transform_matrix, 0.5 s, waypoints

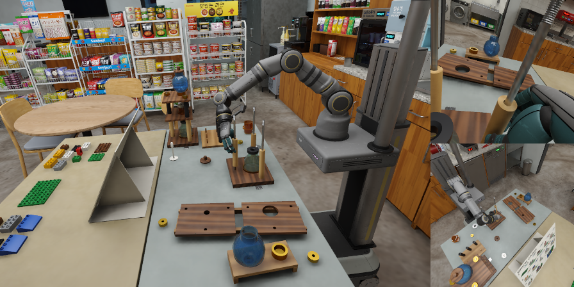R 508 77 121, -37 23 -90, 51 86 2, 15, tips 13 25 104, 18 53 105, 3 51 105. Base. Camera 649 969 615, -6 -89 -46, -99 10 -5
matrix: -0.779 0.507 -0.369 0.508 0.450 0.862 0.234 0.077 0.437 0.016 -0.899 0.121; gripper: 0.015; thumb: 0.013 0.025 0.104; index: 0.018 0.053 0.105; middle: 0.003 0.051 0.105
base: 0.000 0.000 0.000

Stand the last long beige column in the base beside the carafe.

matrix: -0.780 0.507 -0.367 0.508 0.451 0.862 0.233 0.076 0.434 0.016 -0.901 0.096; gripper: 0.000; thumb: 0.014 0.033 0.102; index: 0.017 0.047 0.103; middle: 0.003 0.050 0.105
